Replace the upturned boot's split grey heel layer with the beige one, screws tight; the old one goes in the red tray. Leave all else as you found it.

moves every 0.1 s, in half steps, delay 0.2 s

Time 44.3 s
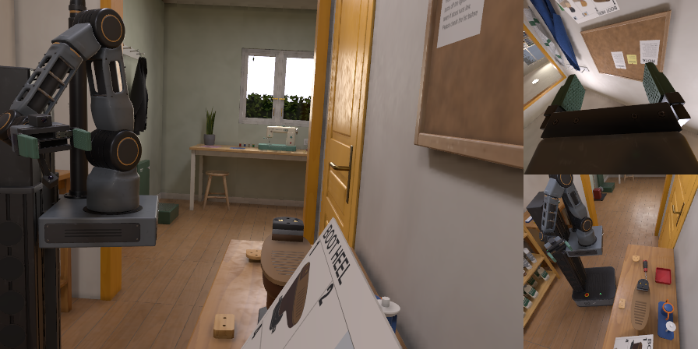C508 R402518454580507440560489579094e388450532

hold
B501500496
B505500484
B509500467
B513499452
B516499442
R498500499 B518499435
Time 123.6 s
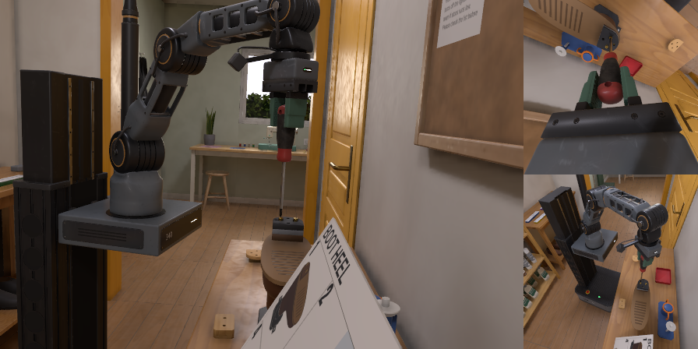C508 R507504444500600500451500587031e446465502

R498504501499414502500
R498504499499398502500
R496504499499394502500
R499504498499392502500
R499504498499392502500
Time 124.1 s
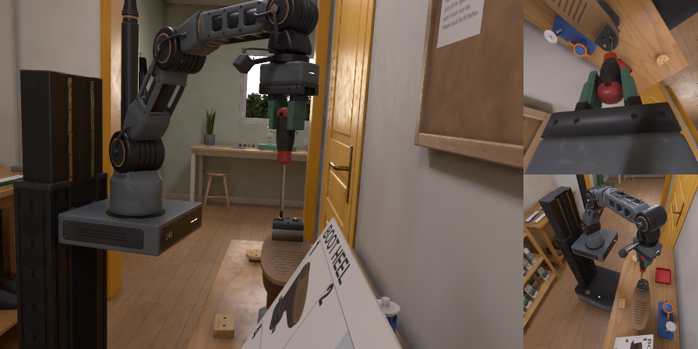C508 R507505444501600500418501558031e446465502

R499504498499394502500
R499504498498392501500
R499504498498392501500
R499506496498392501500
R499506496498394501500
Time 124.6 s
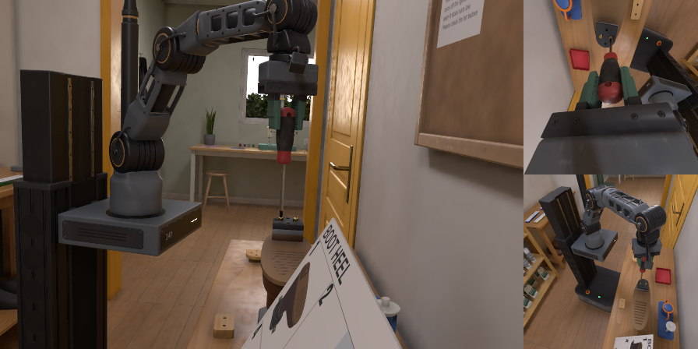C508 R506505444501600500408501461031e445465502

R501506496498394501500
R502506494498394501500
R502506494498392501500
R503506497498394501500
R503506497498392501500
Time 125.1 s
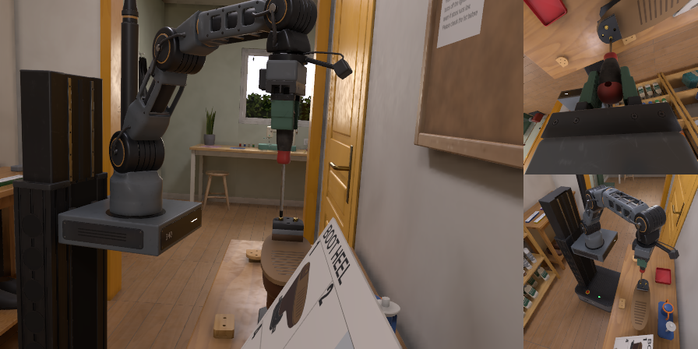C508 R506505444500600501484501401031e446465502

R503506497498392501500
R503506497498392499500
R502506499498394499500
R504506499498402499500
R502506499498438499500
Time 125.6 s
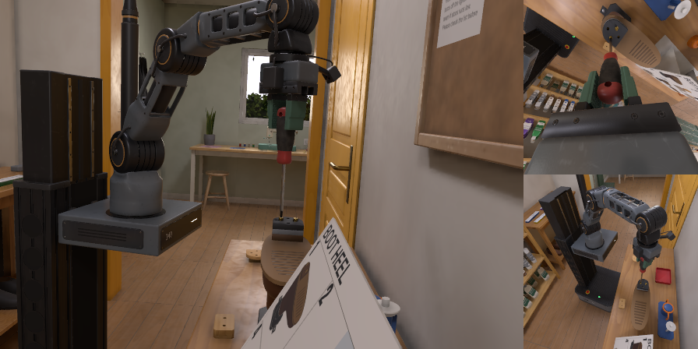C508 R506505443500600500576500435031e446466501

R502506499500478500500
hold
R502506499500498500500
R502502499
R502484499
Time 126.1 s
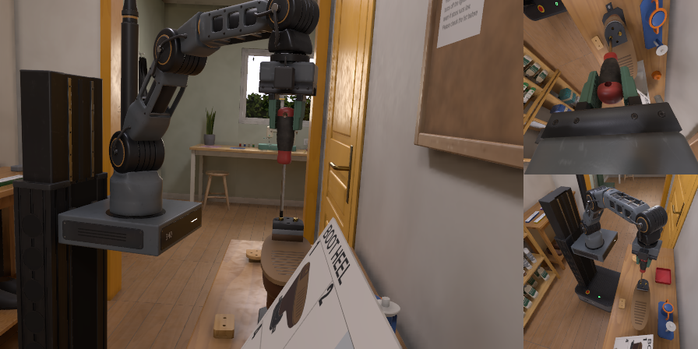C508 R506505443500600500597500476031e446466501

R501464502496498499500
R505456526490494497500
R509464555484490497500
R514502573481490501500
R514544579481490501500
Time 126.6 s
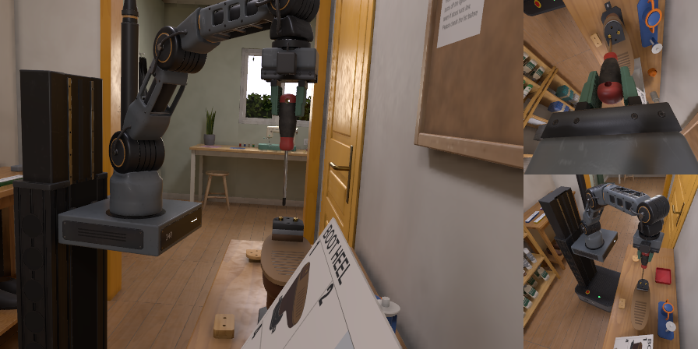C508 R507498447501600495598498479031e446464503

R516566575481488501500
R514572573481488501500
R512576572481490501500
R511578568481490501500
R512580566481488501500
